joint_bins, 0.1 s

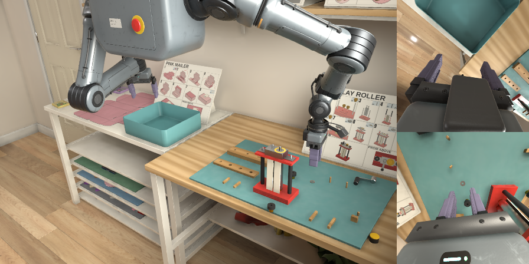R joints 47 54 -88 85 -54 -20 14, 391 -354 103, -1 0 -100, -98 -18 0, 34. L joints -31 -3 14 137 41 -91 -24, 255 382 267, 23 12 -97, 49 -87 1, 94. Torso joints 723. Base. Camera -712 -811 783, 66 61 -43, 65 -76 -7

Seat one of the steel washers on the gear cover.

126 126 127 124 131 129 126 91 128 128 128 128 128 128 128 255 128 128 128 128
